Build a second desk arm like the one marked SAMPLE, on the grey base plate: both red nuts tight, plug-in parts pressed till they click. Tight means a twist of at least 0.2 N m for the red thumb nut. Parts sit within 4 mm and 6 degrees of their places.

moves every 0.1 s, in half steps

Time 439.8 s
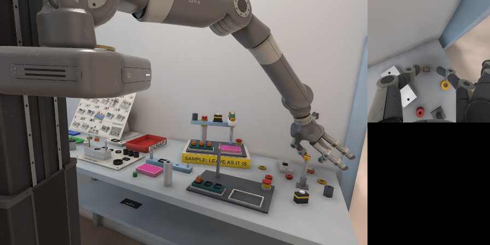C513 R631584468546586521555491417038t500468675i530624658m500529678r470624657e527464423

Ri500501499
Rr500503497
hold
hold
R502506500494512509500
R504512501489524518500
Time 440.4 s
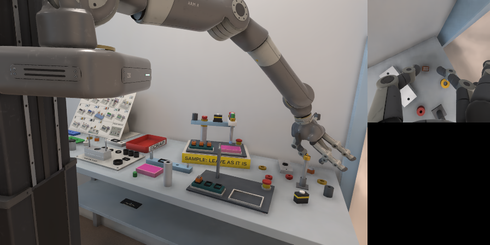C513 R632585468543589515550491414039t500468675i530625657m500530678r470622659e526467424

R501508506491520516500
R500504502493510507500t500502500m500497500r500502498
R500500500496504503500t500503500i500499501m500495499
Rt500502500i500501500m500498500
Rt500504500i500499501m500495499r500502498
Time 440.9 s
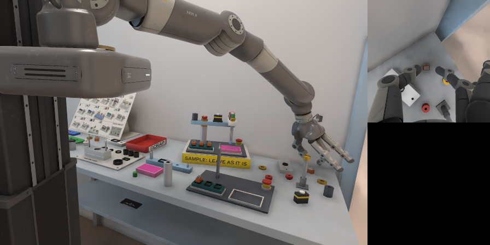C513 R632586469538592508543490411034t500470675i530625656m500527677r470621660e525478426

Rt500501501i500499500m500501501r500503497
Rt500503499i500498501m500495499r500502498
Rt500499500i500504496m500502501r500505496
Rt500499500i500503497
Ri500503497r500504496
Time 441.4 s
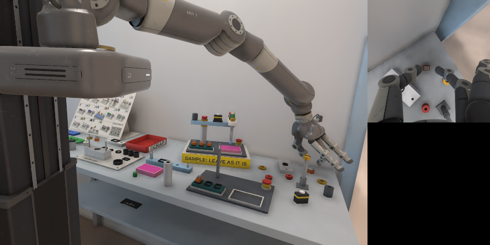C513 R632586469538592508544490411032t500471675i530620661m500526678r470624658e525478426

R500500500i500503497
R500516500i500503497
R500534500i500506494
R500542500
R500540500500500500500t500503500m500498500
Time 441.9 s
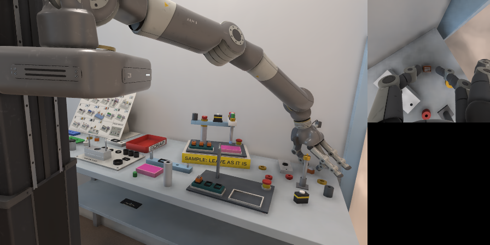C513 R632593469538592508544490411033t500471676i530618662m500527678r470625657e525485424

R498530500i500506495m500495499r500499501
R500520500t500502500m500498500r500500501
R502510498t500502500m500495499r500499501
R501510496t500506499i500499501m500489497r500494505
Rt500512496i500494505m500480493r500493506
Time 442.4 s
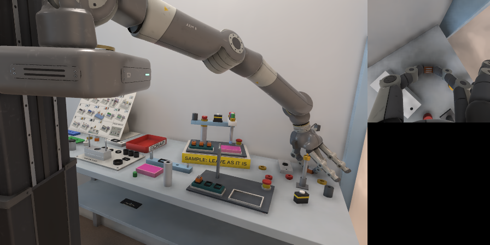C513 R631596469538592509544490411019t500475675i530623659m500518676r470619662e525491422

Rt500519493i500491507m500473488r500493505
Rt500519493i500491507m500476489r500495504
Rt500519493i500492506m500476489r500496503
R499498496i500492505r500498501
R499484496i500492505r500498501
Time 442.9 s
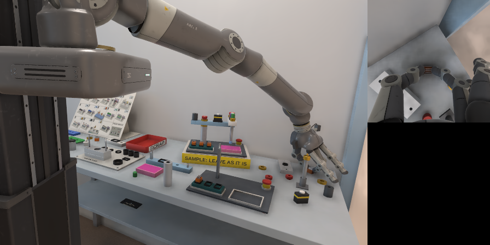C513 R632596469538592508544490411015t500478674i530611668m500516676r470610669e525490423

R500460498t500516495i500493504m500477490r500498501
R500440500t500511497i500492505m500481492r500495503
R498454500t500508497i500492504m500484493r500494504
Rt500505498m500490496r500494504
Rr500496502
